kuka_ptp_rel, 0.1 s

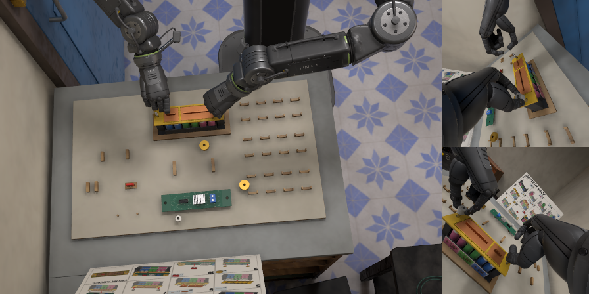R joints 78 96 -106 132 22 -31 65, 424 -339 142, 24 4 -97, 96 15 25, 6, tips 14 26 90, 15 53 92, 6 37 62, -8 34 55, -18 33 50. L joints 74 -1 -94 84 64 -48 16, 429 -214 114, 1 -1 -100, -27 96 -2, 3, tips 13 -28 105, 13 -50 106, 6 -38 53, -8 -36 47, -18 -35 43. Torso joints 810. Base. Camera 961 -174 1364, -32 -3 -95, 7 100 -6

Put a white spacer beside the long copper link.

R: PTP_REL {A1 0.01, A2 0.02, A3 0.04, A4 0.01, A5 0.09, A6 -0.01, A7 -0.07}
R: GRIP(6.0)
L: PTP_REL {A1 -0.68, A2 0.08, A3 0.43, A4 -0.08, A5 -0.49, A6 -0.28, A7 -0.36}
L: GRIP(0.0)
